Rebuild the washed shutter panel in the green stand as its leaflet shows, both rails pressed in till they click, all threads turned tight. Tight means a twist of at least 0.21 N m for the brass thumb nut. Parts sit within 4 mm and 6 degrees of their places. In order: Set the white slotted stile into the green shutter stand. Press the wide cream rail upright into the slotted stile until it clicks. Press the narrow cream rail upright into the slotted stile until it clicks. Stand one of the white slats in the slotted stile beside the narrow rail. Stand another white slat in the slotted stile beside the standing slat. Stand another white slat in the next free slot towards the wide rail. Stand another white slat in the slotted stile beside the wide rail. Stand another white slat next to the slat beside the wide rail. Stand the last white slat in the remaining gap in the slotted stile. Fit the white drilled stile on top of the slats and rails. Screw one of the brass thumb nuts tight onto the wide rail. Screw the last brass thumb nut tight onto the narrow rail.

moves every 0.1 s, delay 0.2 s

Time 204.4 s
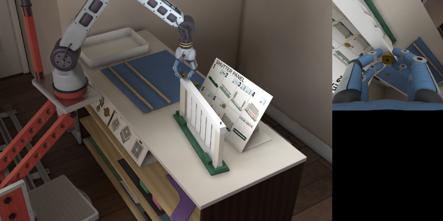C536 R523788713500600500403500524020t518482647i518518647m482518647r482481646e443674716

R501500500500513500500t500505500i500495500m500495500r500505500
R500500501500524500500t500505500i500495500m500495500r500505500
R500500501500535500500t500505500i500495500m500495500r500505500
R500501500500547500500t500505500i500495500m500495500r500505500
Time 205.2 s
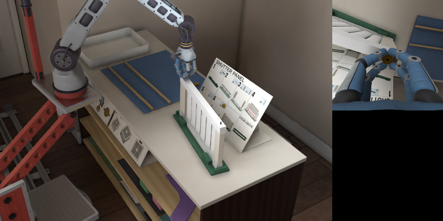C536 R523788714500600500441500581000t518492647i518508647m482509647r482491647e443674716

R500500500500561500500t500512494i500486493m500485492r500514493
R500500500500561500500t500513493i500485492m500484491r500515492
R500500500500561500500t500512494i500485492
R500499500500560500500i500485493r500514493
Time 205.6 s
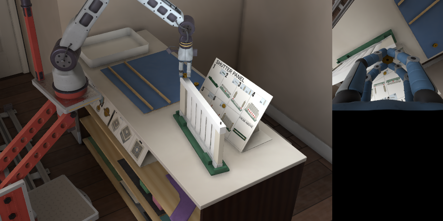C536 R523788714500600500521500598000t519494647i518506646m482506646r482494645e443674716

R500499500500561500500
R500499500500561500500
R500499500499561500500
R500499500499561500500
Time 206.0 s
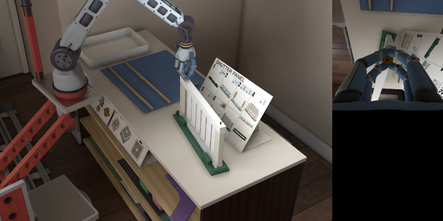C536 R523788714500600500586500550000t519494646i518505646m482506646r482495645e444674716

R500500500500561500500
R500500500500561500500
R500499500500561500500
R500499501499561500500
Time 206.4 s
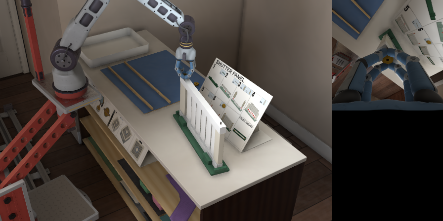C536 R523788714500600500595500469000t519494646i518505646m482506646r482495645e444675716

R500499500499561500500
R500500500499561500500
R500500500500561500500
R500499500500560500500
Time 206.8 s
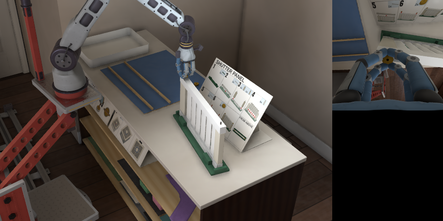C536 R523788714500600500540500408000t519494646i518505646m482506646r482495645e444675716

R500499500500561500500
R500500500499561500500
R500500500499561500500
R500499500499561500500
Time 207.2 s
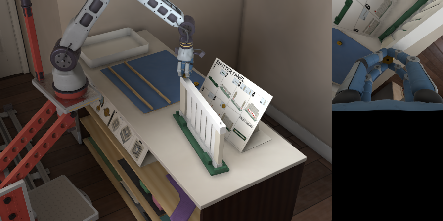C536 R524788714500600500459500409000t519494646i518505646m482506646r482495645e444675715

R500499500500557500500
R500500500500537500500
R500500500500516500500t500509496i500488494m500487494r500511495
Rt500508496i500490495m500489495r500509496
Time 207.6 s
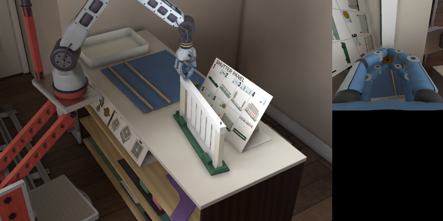C536 R523788714500600500405500468000t519494646i518505646m482506646r482495645e444675716

hold
hold
R500499500500499500500t499503499i500496499m500495498r500503499
R500499500500497500500t500499500i500501501m500501500r500498501
R500499500500492500500t500496500i500505501m500504500r500494501
